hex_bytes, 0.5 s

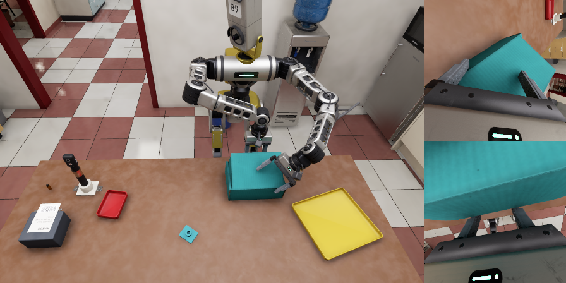R 216 849 737, 0 99 -10, -100 0 -5, 68. L 252 831 585, -66 75 -5, -63 -53 56, 109. Base. Camera 947, 2 72 69, 100 -2 0

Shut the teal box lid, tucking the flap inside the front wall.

8EA7FA8397FA76180F62480F8057FB7BD7B17A202C800800800
